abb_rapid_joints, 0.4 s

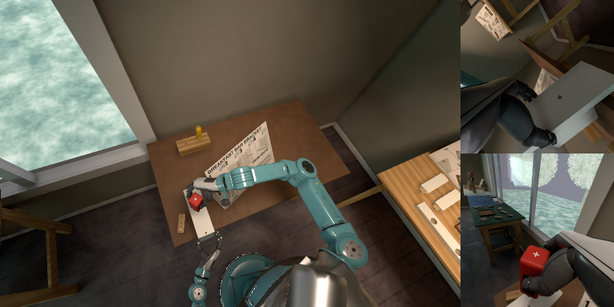R joints 90 26 -64 100 70 -66 66, 526 34 1113, -14 54 -83, 96 29 2, 35, tips 15 20 125, 19 70 125, 4 71 125. L joints -5 27 -25 115 -85 23 15, 428 68 856, 95 -30 -8, 30 95 1, 69, tips 15 -6 125, 21 -90 125, 4 -91 125. Torso joints 285. Base. Camera 328 107 1910, 31 -34 -89, -64 -77 7
T_ROB_R: MoveAbsJ [89.8,25.7,-63.7,100.4,70.2,-66.5,66.4], vmax, fine, tool0;
T_ROB_R: g_MoveTo 35.2;
T_ROB_R: Set_thumb [14.9,20.4,124.5];
T_ROB_R: Set_index [18.8,70.4,125.2];
T_ROB_R: Set_middle [3.8,70.9,124.9];
T_ROB_L: MoveAbsJ [-4.6,27.0,-24.9,115.1,-84.6,23.1,14.5], vmax, fine, tool0;
T_ROB_L: g_MoveTo 69.3;
T_ROB_L: Set_thumb [15.4,-6.5,124.5];
T_ROB_L: Set_index [21.2,-90.4,125.3];
T_ROB_L: Set_middle [4.4,-91.0,124.9];
Set_torso [284.7];
Set_base [0.0,0.0,0.0];

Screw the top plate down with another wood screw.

T_ROB_R: MoveAbsJ [89.1,25.6,-64.4,100.4,69.4,-66.4,66.7], vmax, fine, tool0;
T_ROB_R: g_MoveTo 20.2;
T_ROB_R: Set_thumb [19.3,64.5,106.4];
T_ROB_R: Set_index [20.1,41.5,114.3];
T_ROB_R: Set_middle [5.1,56.2,120.1];
T_ROB_L: MoveAbsJ [-4.5,27.1,-24.9,115.2,-84.7,23.0,14.8], vmax, fine, tool0;
T_ROB_L: g_MoveTo 54.5;
T_ROB_L: Set_thumb [18.4,-53.5,112.5];
T_ROB_L: Set_index [19.9,-58.0,121.2];
T_ROB_L: Set_middle [4.4,-72.1,122.0];
